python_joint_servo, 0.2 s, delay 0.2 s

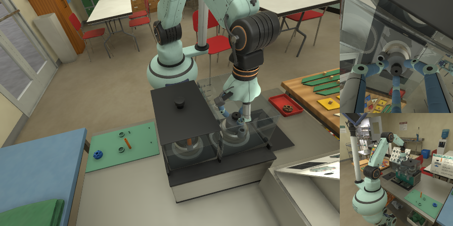R joints -10 28 82 -2 62 -164, 541 94 1011, 0 -1 -100, -100 9 0, 40, tips 0 -28 146, 24 13 147, -24 14 147. Torso joints 269. Base. Camera 868 -132 1418, -71 5 -70, 21 97 -15
arm.servo_j([-0.174, 0.495, 1.424, -0.036, 1.080, -2.867])
arm.gripper.move(0.040)
arm.move_thumb(0.000, -0.028, 0.146)
arm.move_index(0.024, 0.013, 0.147)
arm.move_middle(-0.024, 0.014, 0.147)
torso.move(0.269)
base.move(0.000, 0.000, 0.000)

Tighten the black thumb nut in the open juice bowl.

arm.servo_j([-0.174, 0.495, 1.425, -0.035, 1.079, -2.863])
arm.gripper.move(0.029)
arm.move_thumb(0.000, -0.023, 0.147)
arm.move_index(0.019, 0.012, 0.147)
arm.move_middle(-0.019, 0.012, 0.147)
